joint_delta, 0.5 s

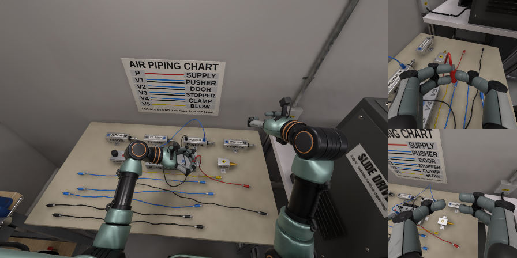R joints 10 -4 134 10 -87 79, 558 -179 366, 83 22 -52, 26 -97 0, 21, tips 0 -20 129, 12 19 130, -12 18 130. L joints 2 -1 102 57 -85 19, 479 38 171, 22 -84 -50, -97 -25 0, 4, tips 0 13 129, 12 -9 131, -12 -8 131. Torso joints 810. Base. Camera 130 6 769, 66 7 -75, 10 -100 0

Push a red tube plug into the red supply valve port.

R499499503499498500501t500500500i500500500m500500500 L498499503500499500496t500488492i500511493m500512493 B525522517
